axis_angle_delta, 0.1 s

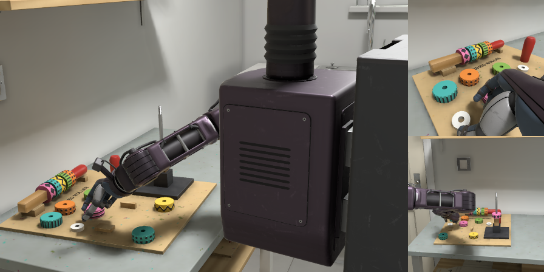R 591 -150 51, 45 45 -77, 71 -71 0, 26, tips 13 13 105, 13 66 105, 5 36 63, -8 33 56, -18 33 50. Base. Camera -188 607 541, 50 -82 -29, -86 -51 -2

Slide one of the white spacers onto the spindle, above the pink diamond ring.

position: 0.1 0.2 -0.6; gripper: 2.6; thumb: 0.0 0.0 0.0; index: 0.0 0.0 0.0; middle: 0.0 0.0 0.0; ring: 0.0 0.0 0.0; little: 0.0 0.0 0.0
base: 0.0 0.0 0.0
